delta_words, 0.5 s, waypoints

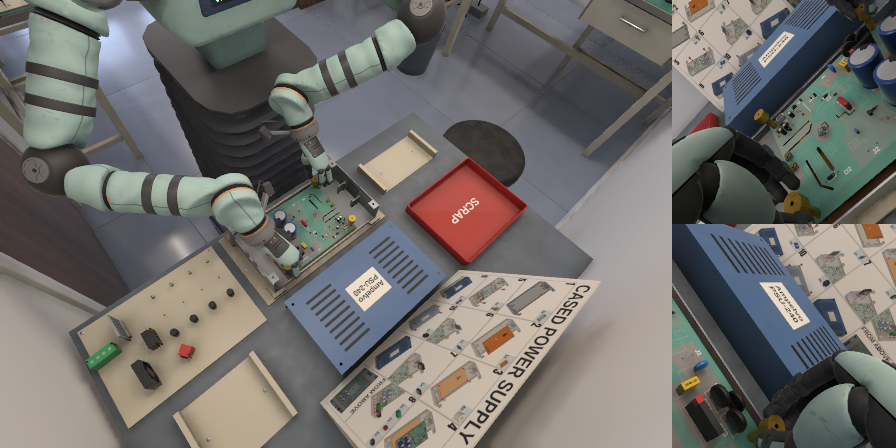R -45 684 267, 1 100 0, 81 0 -59, 8, tips 13 28 104, 19 48 106, 3 48 105. L 6 684 490, -1 100 0, -71 -1 71, 19, tips 12 -23 105, 18 -55 106, 3 -56 105. Base. Camera 731, 7 88 48, 100 -8 0

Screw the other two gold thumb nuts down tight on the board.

R left 1 up 2 away 2 ccw 37 tipleft 1 open 6t500496500i500504500m500503500 L down 1 cw 1 close 19t500497499i500507499m500510500 B500500500
